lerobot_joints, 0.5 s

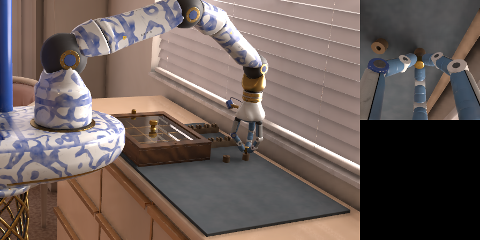R joints 1 64 11 65 -13 53 27, 651 56 49, 0 0 -100, 96 -26 0, 10, tips 0 -14 146, 11 6 146, -11 6 146. Torso joints 539. Base. Camera -324 -1386 614, 44 86 -27, 90 -44 7
{"j1.pos": 0.5, "j2.pos": 63.8, "j3.pos": 11.3, "j4.pos": 64.6, "j5.pos": -12.6, "j6.pos": 53.0, "j7.pos": 27.5, "grip.pos": 7, "thumb_x.pos": 0.0, "thumb_y.pos": -14.1, "thumb_z.pos": 145.6, "index_x.pos": 10.7, "index_y.pos": 6.1, "index_z.pos": 146.1, "middle_x.pos": -11.3, "middle_y.pos": 6.3, "middle_z.pos": 146.0, "t1.pos": 539.1, "forward.pos": 0.0, "left.pos": 0.0, "turn_left.pos": 0.0}

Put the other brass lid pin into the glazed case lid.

{"j1.pos": 1.8, "j2.pos": 60.0, "j3.pos": 13.6, "j4.pos": 65.7, "j5.pos": -14.1, "j6.pos": 56.1, "j7.pos": 28.3, "grip.pos": 0, "thumb_x.pos": 0.0, "thumb_y.pos": -4.9, "thumb_z.pos": 141.0, "index_x.pos": -2.9, "index_y.pos": -1.4, "index_z.pos": 138.2, "middle_x.pos": 2.4, "middle_y.pos": -1.5, "middle_z.pos": 138.1, "t1.pos": 539.8, "forward.pos": 0.0, "left.pos": 0.0, "turn_left.pos": 0.0}
